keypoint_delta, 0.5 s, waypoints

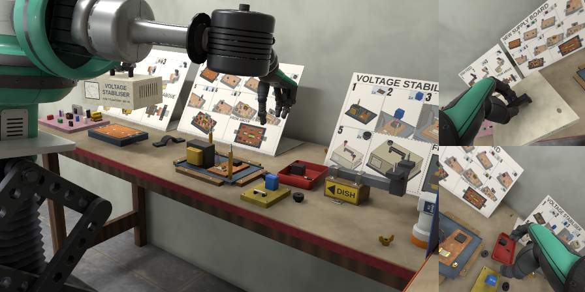R 137 287 1102, 1 100 1, 64 -2 77, 64, tips 15 8 125, 24 86 126, 6 87 125, -10 40 66, -21 39 60. L -293 207 1365, 0 100 0, -47 -1 -88, 8, tips 15 -36 124, 24 -59 125, 8 -59 126, -9 -34 65, -21 -40 53. Base. Camera 1192, 0 32 95, 100 -1 0

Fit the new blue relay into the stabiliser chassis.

R490576455523499526475502470t501528496i499481498m500481498r500500498l500501498 L500499500503500507496500493t504469485i497516493m498515493r500500500l500500500 B500500500
